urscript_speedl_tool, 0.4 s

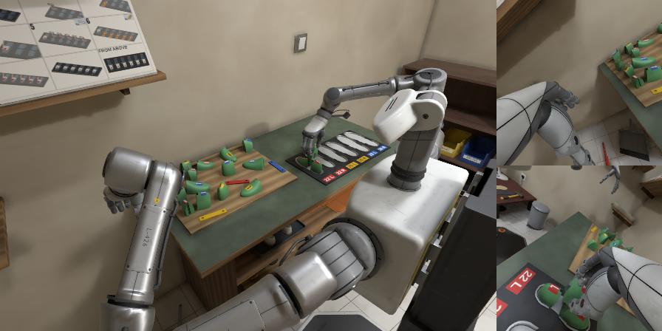R 264 661 1093, 0 100 0, -80 0 -60, 29, tips 15 28 134, 26 73 135, 7 73 135, -11 46 60. L -301 511 541, 0 100 0, 70 0 -71, 104, tips 9 10 133, 25 -112 135, 7 -113 135, -11 -113 131. Base. Camera 761, -1 56 83, 100 3 0

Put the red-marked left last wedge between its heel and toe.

speedl(in_tool([0.004, -0.002, 0.023, 0.01, -0.02, 0.02]), a=5) # right
rq_move(220) # right
set_thumb([0.000, 0.000, 0.000]) # right
set_index([0.000, 0.000, 0.000]) # right
set_middle([0.000, 0.000, 0.000]) # right
set_ring([0.000, 0.000, 0.000]) # right
speedl(in_tool([0.000, 0.000, 0.000, 0.00, 0.00, 0.00]), a=5) # left
rq_move(0) # left
set_thumb([0.000, 0.000, 0.000]) # left
set_index([0.000, 0.000, 0.000]) # left
set_middle([0.000, 0.000, 0.000]) # left
set_ring([0.000, 0.000, 0.000]) # left
set_base([0.000, 0.000, 0.000])
